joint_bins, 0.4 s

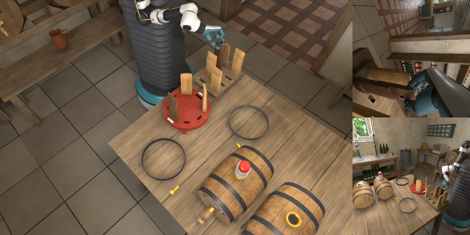R joints 7 5 111 31 -67 -86, 528 -196 965, 68 -20 -70, 28 96 0, 11, tips 15 33 124, 24 60 125, 6 59 125, -10 40 66, -22 39 59. Torso joints 454. Base. Camera 874 -1169 1909, -30 43 -85, 87 50 -5

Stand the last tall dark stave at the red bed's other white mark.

128 128 128 128 128 128 0 129 133 127 128 126 128 128 126 127 128 128 127 128 128 127 128 128 128 128
